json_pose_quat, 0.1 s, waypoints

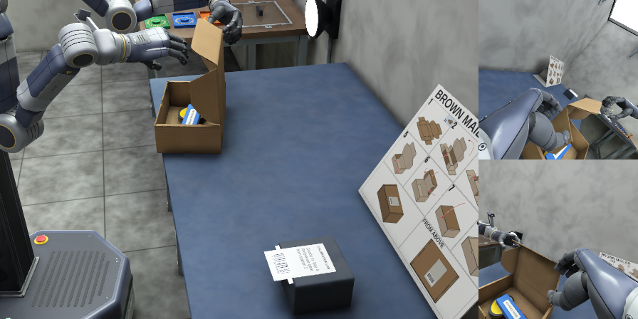R 458 -145 1089, 32 56 -77, 83 22 51, 40, tips 15 19 124, 21 74 126, 4 74 125, -12 75 122, -28 77 109. L 562 153 1041, -43 -87 -24, -89 45 -6, 40, tips 15 -19 124, 21 -74 125, 4 -74 125, -12 -75 122, -27 -77 109. Base. Camera 618 -1388 1638, 0 83 -55, 100 0 0
{"right": {"position": [0.458, -0.145, 1.089], "rotation": [0.022, -0.523, -0.781, -0.341], "gripper": 0.040, "thumb": [0.015, 0.019, 0.124], "index": [0.021, 0.074, 0.126], "middle": [0.004, 0.074, 0.125], "ring": [-0.012, 0.075, 0.122], "little": [-0.028, 0.077, 0.109]}, "left": {"position": [0.562, 0.153, 1.041], "rotation": [0.513, 0.393, -0.681, 0.344], "gripper": 0.040, "thumb": [0.015, -0.019, 0.124], "index": [0.021, -0.074, 0.125], "middle": [0.004, -0.074, 0.125], "ring": [-0.012, -0.075, 0.122], "little": [-0.027, -0.077, 0.109]}, "base": [0.000, 0.000, 0.000]}

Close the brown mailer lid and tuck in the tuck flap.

{"right": {"position": [0.463, -0.164, 1.079], "rotation": [0.108, -0.523, -0.780, -0.327], "ring": [-0.012, 0.074, 0.122], "little": [-0.028, 0.077, 0.110]}, "left": {"position": [0.562, 0.154, 1.041], "rotation": [0.512, 0.394, -0.682, 0.342], "thumb": [0.015, -0.020, 0.124], "index": [0.021, -0.073, 0.125], "middle": [0.004, -0.075, 0.125]}, "base": [-0.001, 0.000, 0.000]}
